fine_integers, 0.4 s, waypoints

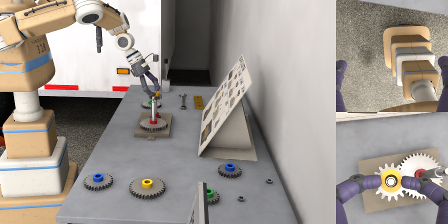R 542 -178 125, 49 -21 -85, -39 -92 0, 22, tips 0 -21 129, 0 18 130. L 314 148 254, 0 0 -100, 0 -100 0, 126, tips 0 75 146, 0 -74 147. Base. Camera 427 -1492 562, 11 93 -36, 99 -12 1
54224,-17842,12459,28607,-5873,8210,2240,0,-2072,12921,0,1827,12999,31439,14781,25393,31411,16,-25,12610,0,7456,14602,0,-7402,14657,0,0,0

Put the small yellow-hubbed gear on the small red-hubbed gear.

54223,-17806,7581,28613,-5875,8231,765,0,-771,12257,0,-216,11810,31421,14795,25397,31414,16,-11,12610,0,7456,14602,0,-7402,14657,-1,0,0
